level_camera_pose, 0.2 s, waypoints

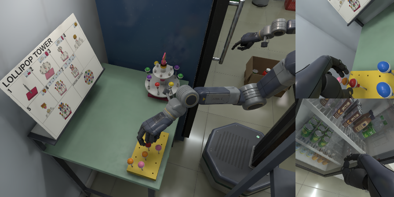R 580 797 1022, 11 98 18, -85 0 53, 0, tips 33 78 95, 29 110 122, 6 40 64, -10 37 59, -22 38 55. L -4 741 385, -15 93 -33, 91 26 32, 33, tips 15 -23 124, 24 -71 125, 6 -71 125, -10 -40 66, -22 -39 59. Base. Camera 1652, -1 78 63, 100 1 0
R645699505511598518415500553000t500500500i500500500m500500500r500500500l500500500 L499685346485593467591526532033t500500500i500500500m500500500r500500500l500500500 B500500500

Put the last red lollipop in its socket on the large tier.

Ri499499500 L499687346485593467591526531030t500496500i500504500m500504500
